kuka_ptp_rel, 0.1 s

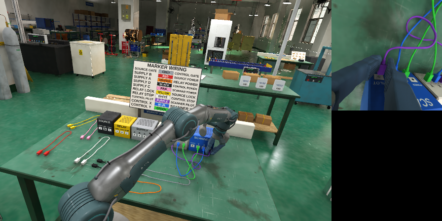R joints 48 58 48 12 82 -39, 533 -493 846, 5 24 -97, 20 95 25, 14. Torso joints 44. Base. Camera -337 -197 1481, 91 -3 -41, 0 -100 8

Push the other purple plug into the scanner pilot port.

PTP_REL {A1 -0.11, A2 0.49, A3 -0.96, A4 0.00, A5 0.44, A6 0.20}
GRIP(0.0)
